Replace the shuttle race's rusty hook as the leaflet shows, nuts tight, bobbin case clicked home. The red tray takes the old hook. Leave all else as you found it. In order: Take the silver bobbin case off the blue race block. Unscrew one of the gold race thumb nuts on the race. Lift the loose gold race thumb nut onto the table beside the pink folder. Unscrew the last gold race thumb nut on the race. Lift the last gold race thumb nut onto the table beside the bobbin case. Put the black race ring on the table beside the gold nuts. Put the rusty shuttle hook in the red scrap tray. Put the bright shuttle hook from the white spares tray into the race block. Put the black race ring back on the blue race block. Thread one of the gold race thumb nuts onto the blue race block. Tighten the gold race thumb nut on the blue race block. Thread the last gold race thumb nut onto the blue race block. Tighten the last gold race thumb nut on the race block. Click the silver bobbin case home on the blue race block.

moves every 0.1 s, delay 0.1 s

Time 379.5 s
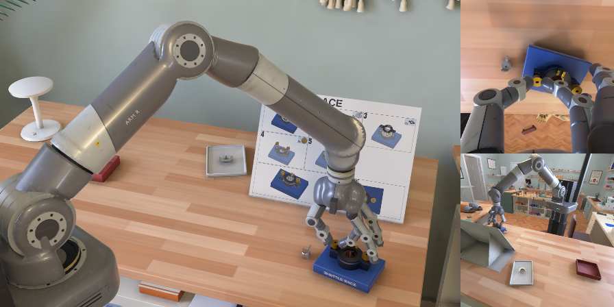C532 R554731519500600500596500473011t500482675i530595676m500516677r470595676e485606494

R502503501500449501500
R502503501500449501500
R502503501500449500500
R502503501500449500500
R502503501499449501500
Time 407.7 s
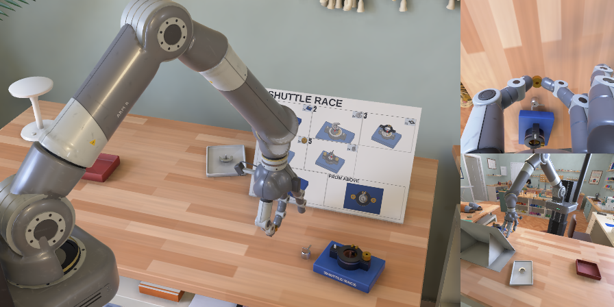C532 R519737538500600500554501584013t500481675i530602674m500517677r470595676e477595491

R501518500
R502512499500500500500t500508497i500504498m500489496
R502507500t500501500i500501500m500498500
Rt500499500m500501500
Rt500497500m500502500
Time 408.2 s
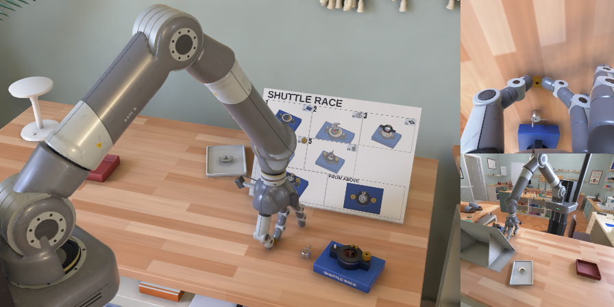C532 R519745539500600500555500583014t500480675i530603673m500518678r470595676e480600493

Rt500496500m500503499
hold
Rt500497500i500506497m500502500r500505498
Rt500497500
R502502499
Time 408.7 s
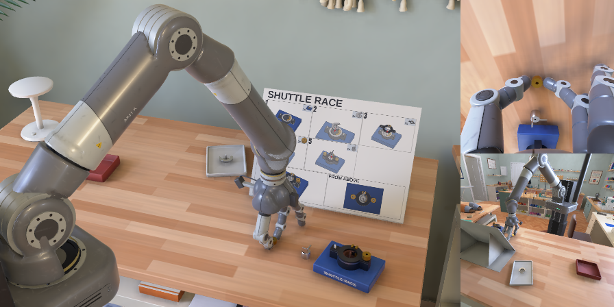C532 R519745539500600500555500584021t500477675i530602674m500521677r470596675e480600493

R502500499t500497501i500501500r500502499
R502498500t500498501i500498501
R502499500t500500501i500509494m500501500r500512493
Ri500513491m500502500r500516490
Ri500516488r500516490
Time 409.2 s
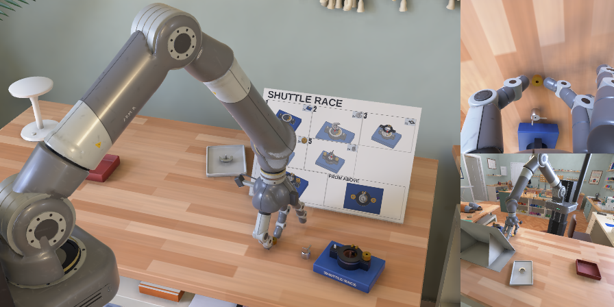C532 R519744539500600500555500584024t500474676i530606671m500521677r470603672e480599493

Rt500499500i500508493m500501501r500512491
R502498500t500499500i500505495r500509493
R502487500i500505496r500506495
R503474499500503500500i500504497r500504497
R505462497500511501500i500505496r500502498
